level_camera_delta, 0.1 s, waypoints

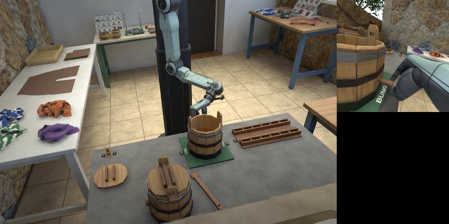R 108 867 1128, -13 86 -49, -94 -26 -21, 8, tips 21 36 149, 21 73 150, 8 54 76, -13 51 67. Base. Camera 935, -4 56 83, 100 8 0

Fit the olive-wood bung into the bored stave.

R501499494500501501492t502518495i502483494m500499501r500499501 B499500499
